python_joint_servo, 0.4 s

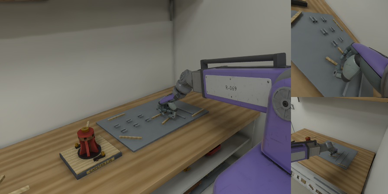R joints 22 77 65 29 -51 -52, 644 -158 27, 0 0 -100, 96 28 0, 4, tips 18 31 104, 18 65 105, 7 36 87, -8 31 78, -18 32 70. Torso joints 698. Base. Camera -27 439 498, 76 -54 -37, -60 -79 -7
arm.servo_j([0.392, 1.349, 0.065, 0.503, -0.885, -0.902])
arm.gripper.move(0.004)
arm.move_thumb(0.018, 0.031, 0.104)
arm.move_index(0.018, 0.065, 0.105)
arm.move_middle(0.007, 0.036, 0.087)
arm.move_ring(-0.008, 0.031, 0.078)
arm.move_little(-0.018, 0.032, 0.070)
torso.move(0.698)
base.move(0.000, 0.000, 0.000)

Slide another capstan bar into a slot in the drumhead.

arm.servo_j([0.398, 1.304, 0.069, 0.543, -0.853, -0.967])
arm.gripper.move(0.005)
arm.move_middle(0.006, 0.036, 0.087)
arm.move_little(-0.018, 0.032, 0.071)
